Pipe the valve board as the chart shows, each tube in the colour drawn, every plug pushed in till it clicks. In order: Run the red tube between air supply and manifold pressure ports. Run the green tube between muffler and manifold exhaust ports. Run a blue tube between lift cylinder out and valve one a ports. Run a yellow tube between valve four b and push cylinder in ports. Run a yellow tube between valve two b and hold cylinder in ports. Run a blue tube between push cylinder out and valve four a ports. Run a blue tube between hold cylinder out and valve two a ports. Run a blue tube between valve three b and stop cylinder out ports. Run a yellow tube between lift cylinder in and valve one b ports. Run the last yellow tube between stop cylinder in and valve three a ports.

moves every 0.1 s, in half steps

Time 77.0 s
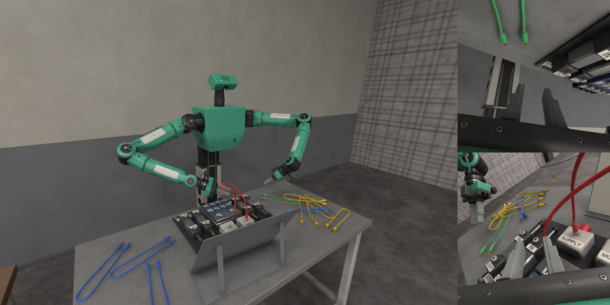C516 R502636513595530497491522403027e364584524 L561645565433567531453494412028e628553616

R499496504501500497500 L509566537521484506500e504566513
R501496502501500497500 L501564525512490505500e499550503
R501498502501500497500 L493554513
L494534506
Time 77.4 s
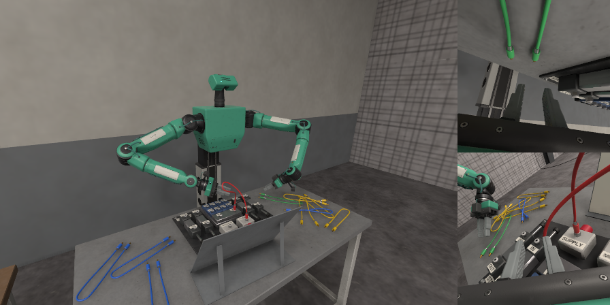C516 R502636513596529498491523403027e364585524 L561658569429563532459500409028e629564618

L497514503499500498500
R499498504
hold
hold
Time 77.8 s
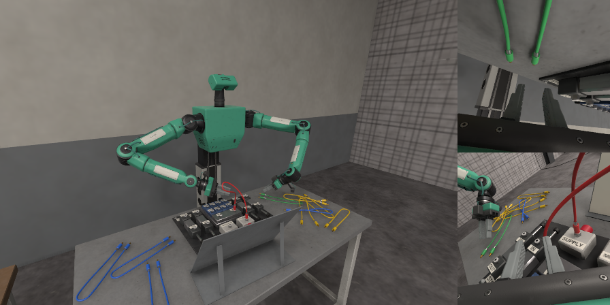C516 R502636514596529498491523403027e364585524 L561659569430563532459500409028e628565617

L495512506
L490528509500498500500
L488538514501496502500
L488542514
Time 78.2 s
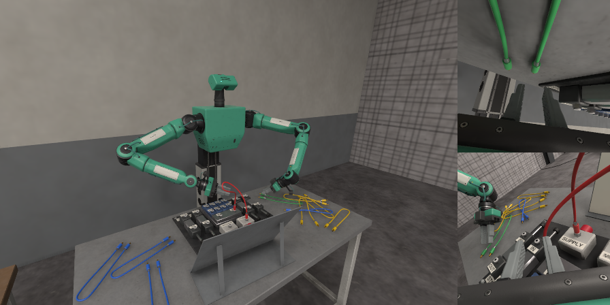C516 R502636513596529498491523403027e364585524 L559665571429563531460500408028e628569617

L491540511498498501500
L495534506
L499528503e491518490
L499524503e490514488
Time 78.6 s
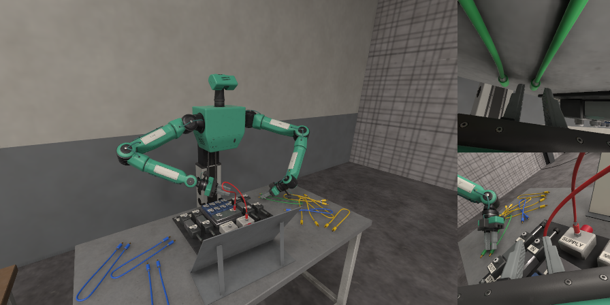C516 R502636514596529498491523403027e364585524 L558673572428563530461500408028e626574617

L499514503
R499498504
L501500502
hold
L501498502500500500472
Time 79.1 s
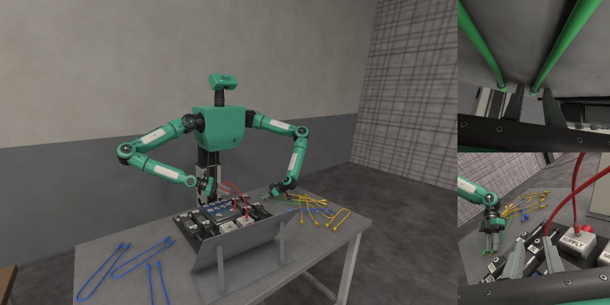C516 R502636514596529498491523403027e364585524 L558674572429563530461500408028e626575616

hold
hold
hold
L501496502
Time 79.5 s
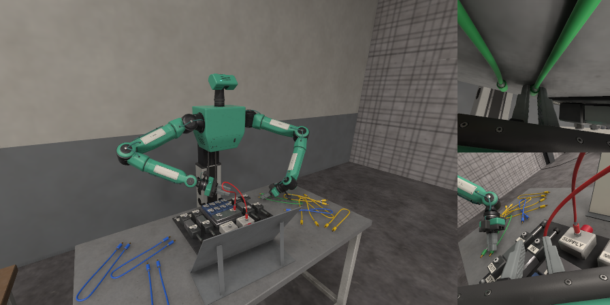C516 R502636514596529498491523403027e364585524 L558674572429563530461500408013e626575616

L503488501
L506478500
L509466501
L513456500
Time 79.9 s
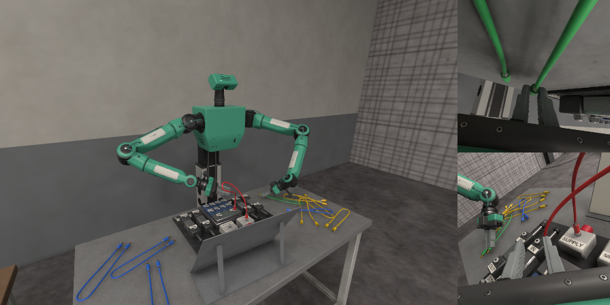C516 R502636514596529498491523403027e364585524 L559669571429563530461500408013e627573617

L515450500
L516446499e509466508
L522440495e509462508
L530430495e511458513
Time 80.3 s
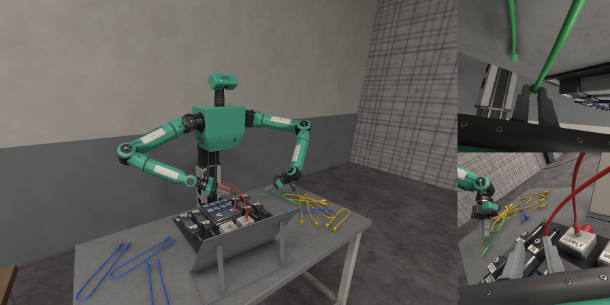C516 R502636514596529498491523403027e364585524 L563657570429563530461500408013e629565620

L540422494e513456523
L548416491e511454522
L551414490499500498500e511454522
L557414487e507452521
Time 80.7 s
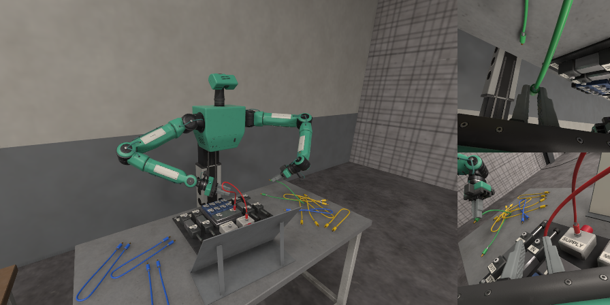C516 R502635514596529498491523403027e364585524 L574639568429564530461499408013e632554626

L561418487e505462515
L565420486501502497500e502464514
L572424484e500466506
L574430483499500498500e498470507
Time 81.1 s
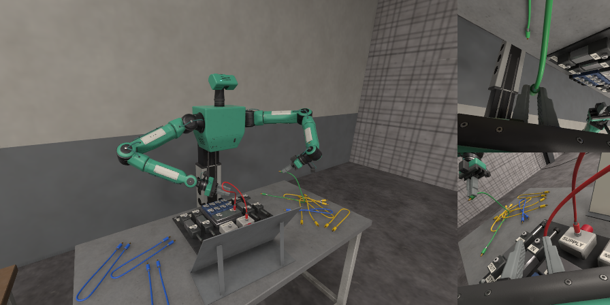C516 R502636514596529498491523403027e364585524 L589622564430565530461500408013e633546630

L578428482497500499500
L581434483499502496500
L577432484
L571432484499502496500
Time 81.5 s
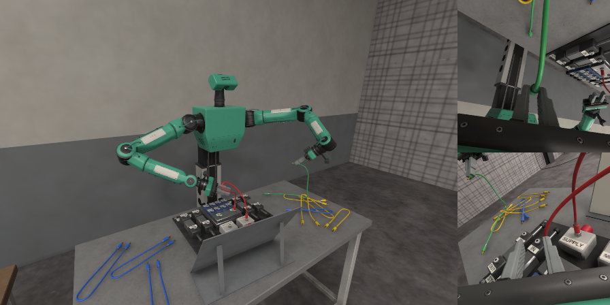C516 R502636514596529498491523403027e364585524 L606607560431566530460500408013e633540631

L559434488e492476488
L550438491499500496500e491474486
L542440493499500496500e492478488
L537442497499502496500e492480488
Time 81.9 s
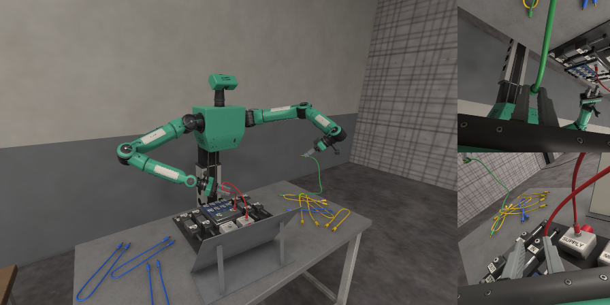C516 R502636514596529498491523403027e364585524 L617594558433568529460500408013e631535630

L529438499499502496500
L519438500499500496500
L508442504499500496500
L499446509
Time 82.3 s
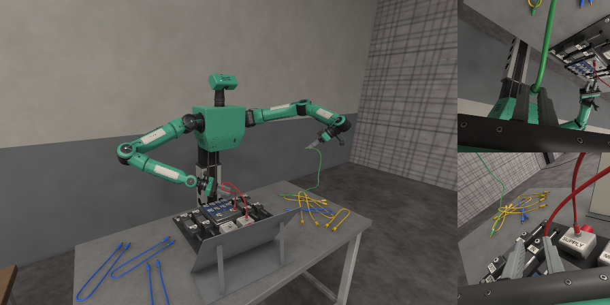C516 R502636514596529498491523403027e364585524 L620582558435570529459500409013e631530630

L489448512499502498500
L485450511497502497500e495472510
L481450512497500497500e494468514
L479448513499500496500
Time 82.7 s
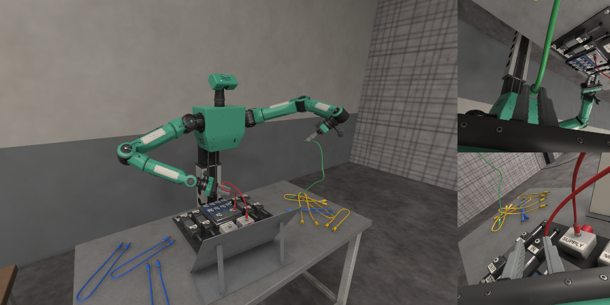C516 R502636514596529498491523403027e364585524 L617571560436572528459500409013e630524634

L477446513
L473444515499502496500
L466440517496502495500
L460440519496502495500e491468519
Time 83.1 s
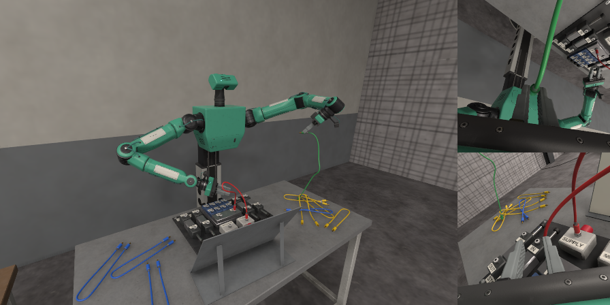C516 R502636514596529498491523403027e364585524 L611559562439574528458500409013e629518638

L450454520499500496500e491470518
L441468519499500496500e493476517
L436478518499502496500e495482516
L434480516496502495500e494482514
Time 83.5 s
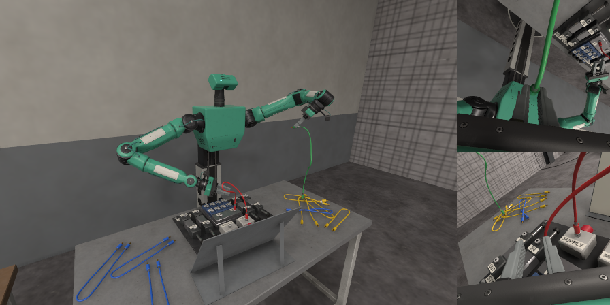C516 R502636514596529498491523403027e364585524 L598553566442577528457500410013e627513643

L429478520496502495500e492480513
L421476523496502495500e491478511
L412494521498502494500e491480505
L407516519499500496500e493486498
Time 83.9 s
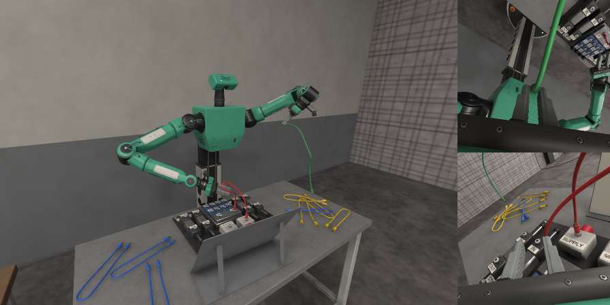C516 R502635514596529498491523403027e364585524 L580550570446580527455501410013e626508646

L412536515497500499500e496496493
L424546511e498500486
L434544510499500498500
L440536510499500498500
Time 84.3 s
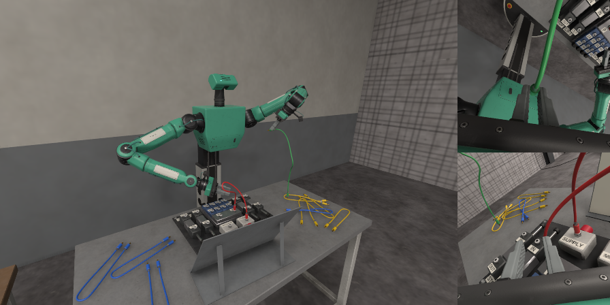C516 R502636514596529498491523403027e364585524 L564559572447581527455501411013e625507645

L447528510
L453524511
L465528509497502499500
L475532506e497502482
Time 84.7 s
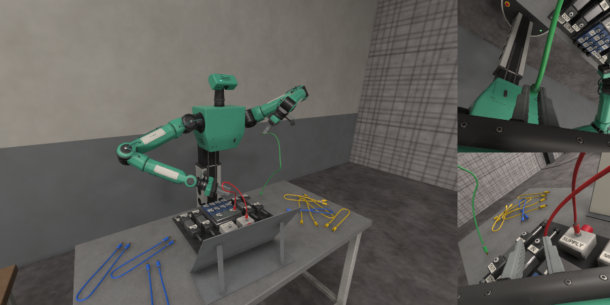C516 R502636514596529498491523403027e364585524 L555566573448581527455500411013e624507641

L484530503e498502486
L490522503
L497510503
hold
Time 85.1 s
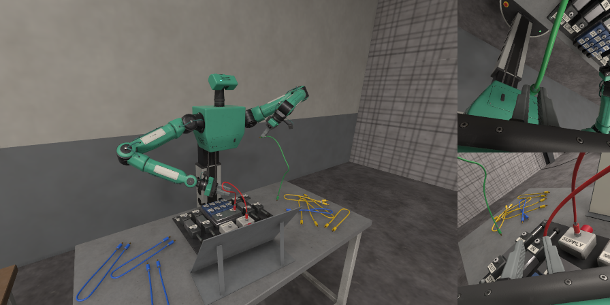C516 R502636514596529498491523403027e364585524 L553570573448581527455500411013e624508639

hold
hold
hold
hold
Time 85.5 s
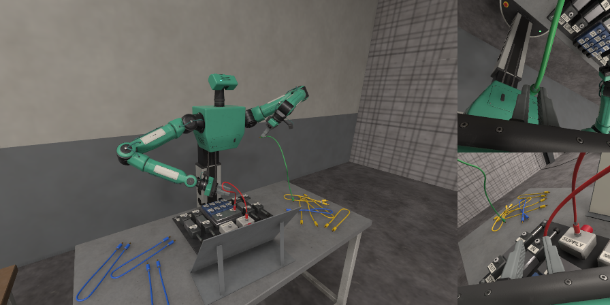C516 R502636514596529498491523403027e364585524 L553570573448581527455500411013e624508639

hold
hold
hold
hold
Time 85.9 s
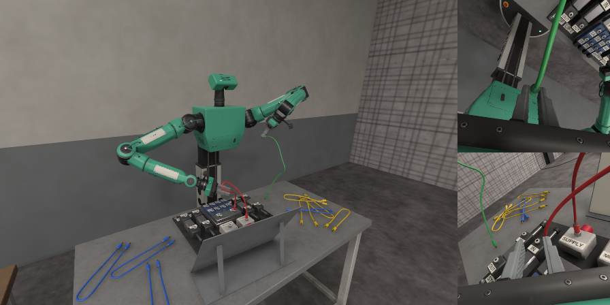C516 R502636514596529498491523403027e364585524 L553570573448581527455500411013e624508639

hold
hold
hold
hold
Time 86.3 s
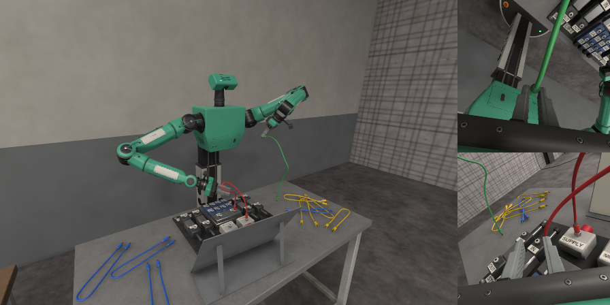C516 R502636514596529498491523403027e364585524 L553570573448581527455500411013e624508639

hold
hold
hold
hold
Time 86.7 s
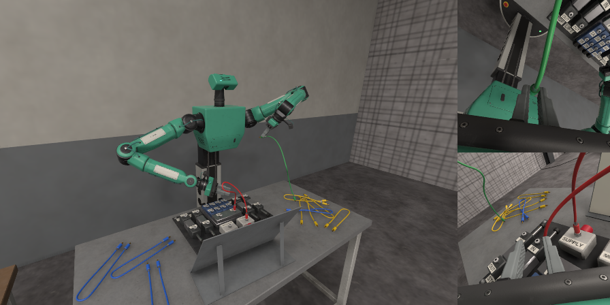C516 R502636514596529498491523403027e364585524 L553570573448581527455500411013e624508639

hold
hold
hold
hold
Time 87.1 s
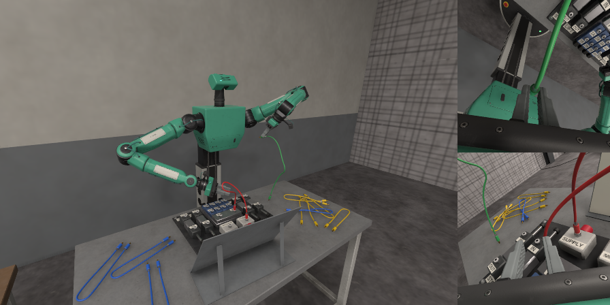C516 R502636514596529498491523403027e364585524 L553570573448581527455500411013e624508639

hold
hold
hold
hold
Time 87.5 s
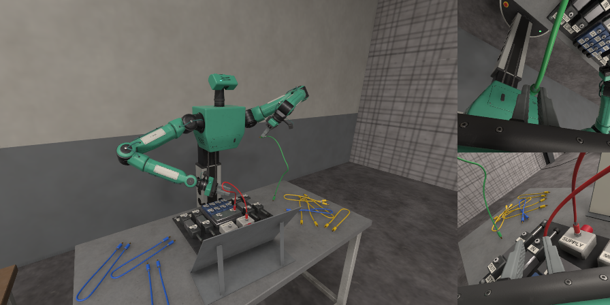C516 R502636514596529498491523403027e364585524 L553570573448581527455500411013e624508639

hold
hold
hold
hold
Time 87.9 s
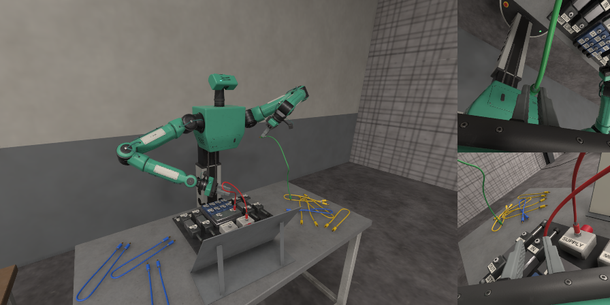C516 R502636514596529498491523403027e364585524 L553570573448581527455500411013e624508639

hold
hold
hold
hold
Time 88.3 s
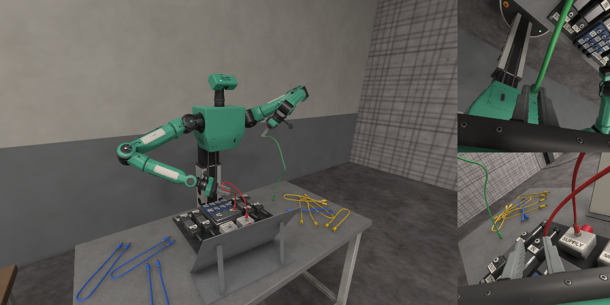C516 R502636514596529498491523403027e364585524 L553570573448581527455500411013e624508639

hold
hold
hold
hold
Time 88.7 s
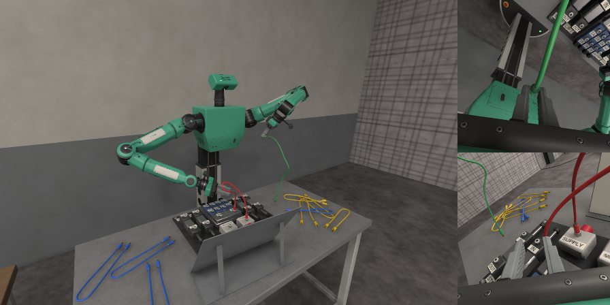C516 R502636514596529498491523403027e364585524 L553570573448581527455500411013e624508639

hold
hold
hold
hold
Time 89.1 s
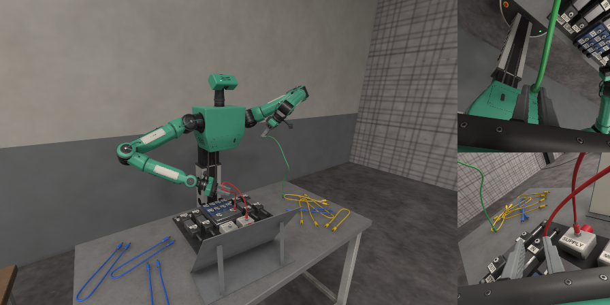C516 R502636514596529498491523403027e364585524 L553570573448581527455500411013e624508639

hold
hold
hold
hold
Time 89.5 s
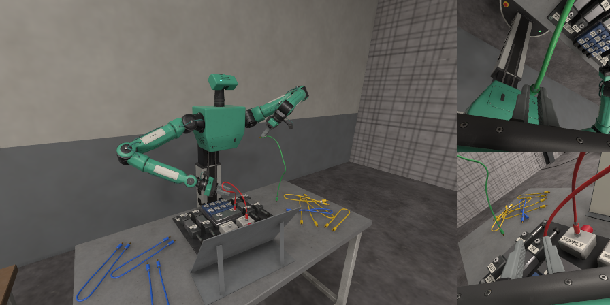C516 R502636514596529498491523403027e364585524 L553570573448581527455500411013e624508639

hold
hold
hold
hold
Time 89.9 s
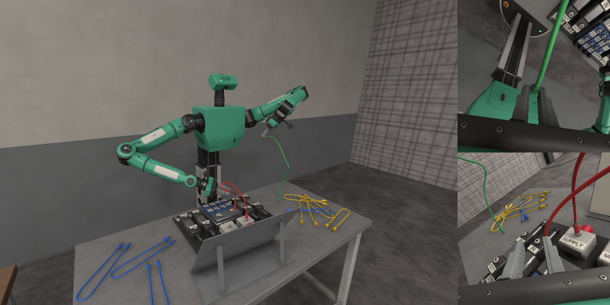C516 R502636514596529498491523403027e364585524 L553570573448581527455500411013e624508639

hold
hold
hold
hold
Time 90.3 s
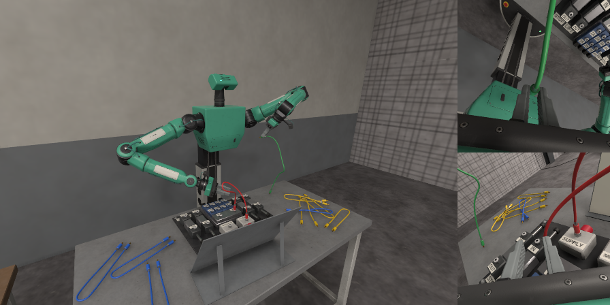C516 R502636514596529498491523403027e364585524 L553570573448581527455500411013e624508639

hold
hold
hold
hold
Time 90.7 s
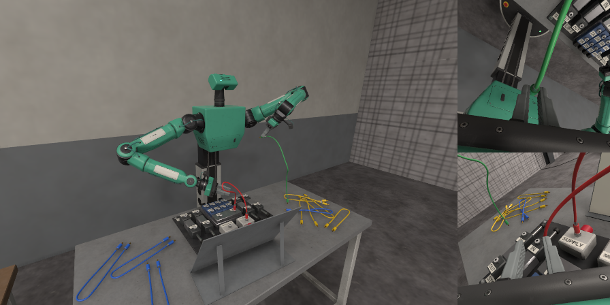C516 R502636514596529498491523403027e364585524 L553570573448581527455500411013e624508639

hold
hold
hold
hold
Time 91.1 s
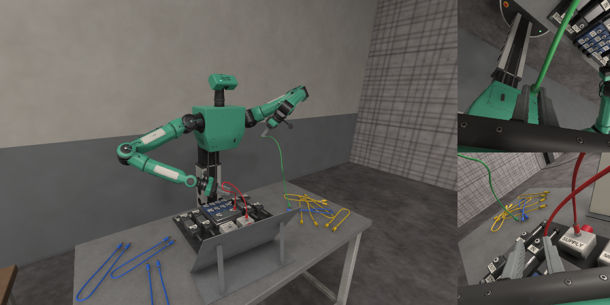C516 R502636514596529498491523403027e364585524 L553570573448581527455500411013e624508639

hold
hold
hold
hold
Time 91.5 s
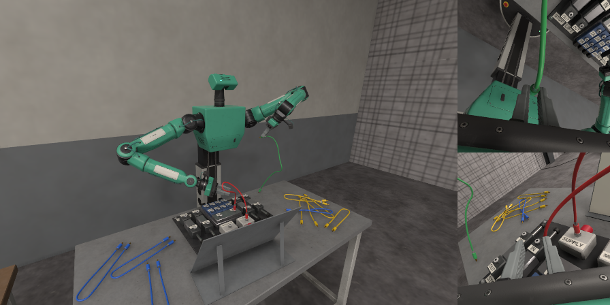C516 R502636514596529498491523403027e364585524 L553570573448581527455500411013e624508639

hold
hold
hold
hold
